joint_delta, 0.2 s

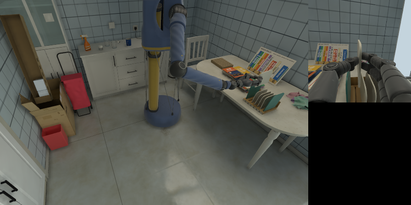R joints -13 67 -15 101 22 15 153, 773 -571 1023, 94 33 7, 33 -94 -1, 0, tips 0 -11 176, 15 11 178, -15 12 177. Torso joints 818. Base. Camera -89 -1807 1754, -2 77 -64, 100 3 1

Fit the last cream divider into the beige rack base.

R518464480463492530477500t500520490i500484493m500485494
